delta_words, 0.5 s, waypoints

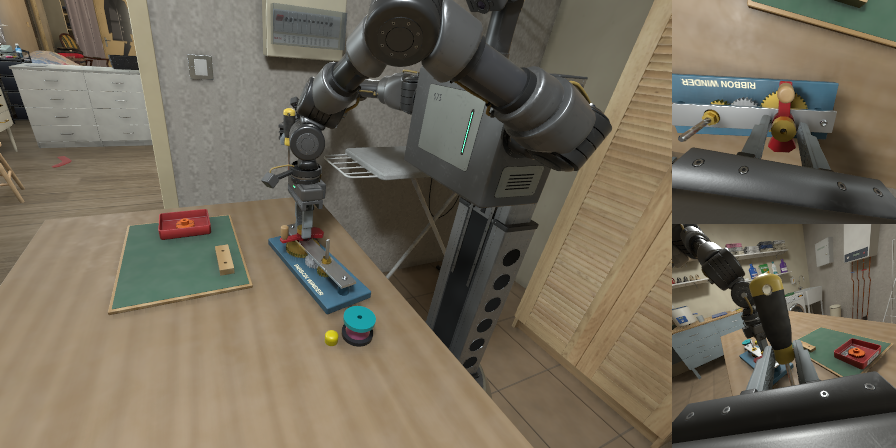R -113 246 946, -15 5 -99, -99 0 15, 26. L -47 381 683, 0 100 0, -39 0 92, 38. Base. Camera 462, 4 47 88, 100 -8 0

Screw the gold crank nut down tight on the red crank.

R right 0 tipaway 0 close 26 L right 1 ccw 52 B500500500
